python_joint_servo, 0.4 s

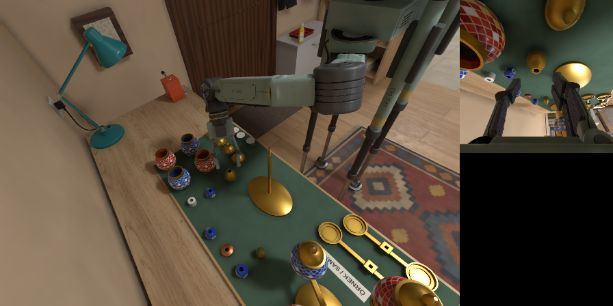R joints -29 111 99 113 95 99 42, 704 -91 102, 30 46 -84, -84 55 0, 59. Torso joints 613. Base. Camera 926 312 664, -34 -57 -75, -76 63 -14
arm.servo_j([-0.513, 1.943, 1.724, 1.979, 1.665, 1.722, 0.727])
arm.gripper.move(0.059)
torso.move(0.613)
base.move(0.000, 0.000, 0.000)

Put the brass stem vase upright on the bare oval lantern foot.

arm.servo_j([-0.492, 1.893, 1.795, 1.983, 1.727, 1.686, 0.689])
